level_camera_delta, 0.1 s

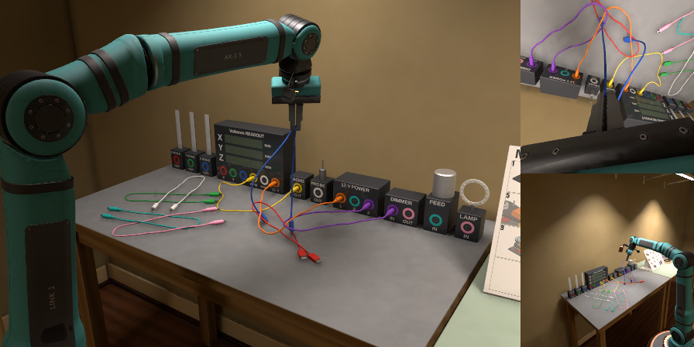R 77 288 1146, 1 94 34, -100 0 3, 3. Camera 561, -1 34 94, 100 3 0

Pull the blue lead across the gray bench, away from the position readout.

R501498493500526500497
